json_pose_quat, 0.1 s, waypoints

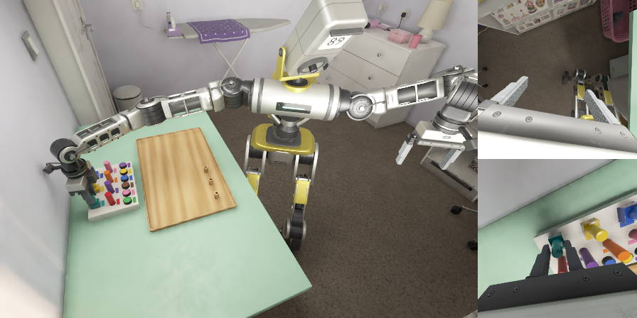R 411 -654 76, 0 0 -100, -93 -36 0, 29. L 282 372 297, 0 0 -100, 0 -100 0, 110. Base. Camera 899 -81 781, -74 -9 -67, -15 99 3
{"right": {"position": [0.411, -0.654, 0.076], "rotation": [0.001, -0.825, 0.566, -0.001], "gripper": 0.029}, "left": {"position": [0.282, 0.372, 0.297], "rotation": [0.000, -1.000, 0.000, 0.000], "gripper": 0.110}, "base": [0.000, 0.000, 0.000]}

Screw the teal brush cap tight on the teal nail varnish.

{"right": {"position": [0.411, -0.654, 0.075], "rotation": [0.001, -0.822, 0.569, -0.001], "gripper": 0.017}}
